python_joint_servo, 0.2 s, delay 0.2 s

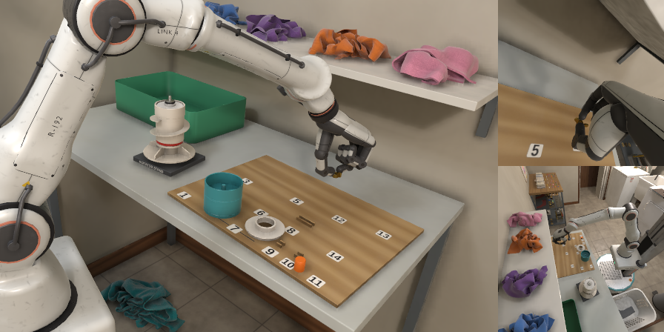R joints 4 22 91 -16 34 1, 765 -46 99, 3 -2 -100, 99 -16 3, 1, tips 24 50 155, 26 80 157, 9 64 90, -14 60 80, -31 59 73. Torso joints 373. Base. Camera 19 -666 572, 54 71 -44, 82 -57 8
arm.servo_j([0.075, 0.382, 1.580, -0.277, 0.586, 0.019])
arm.gripper.move(0.001)
arm.move_thumb(0.024, 0.050, 0.155)
arm.move_index(0.026, 0.080, 0.157)
arm.move_middle(0.009, 0.064, 0.090)
arm.move_ring(-0.014, 0.060, 0.080)
arm.move_little(-0.031, 0.059, 0.073)
torso.move(0.373)
base.move(0.000, 0.000, 0.000)

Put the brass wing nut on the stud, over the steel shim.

arm.servo_j([0.049, 0.283, 1.658, 0.079, 0.637, -0.527])
arm.gripper.move(0.000)
arm.move_thumb(0.024, 0.055, 0.153)
arm.move_index(0.027, 0.076, 0.154)
arm.move_middle(0.009, 0.064, 0.089)
arm.move_ring(-0.014, 0.061, 0.080)
arm.move_little(-0.031, 0.060, 0.072)
